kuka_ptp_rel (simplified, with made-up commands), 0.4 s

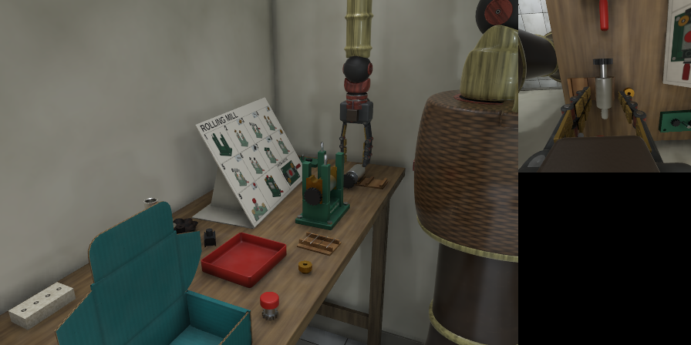R joints 16 40 12 128 -102 0 -5, 406 -103 81, 0 0 -100, 100 3 0, 58. Torso joints 386. Camera -4 1128 490, 50 -80 -33, -85 -52 -5

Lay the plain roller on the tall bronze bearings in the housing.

PTP_REL {A1 -0.04, A2 -5.44, A3 17.94, A4 -12.43, A5 1.00, A6 0.00, A7 -0.45}
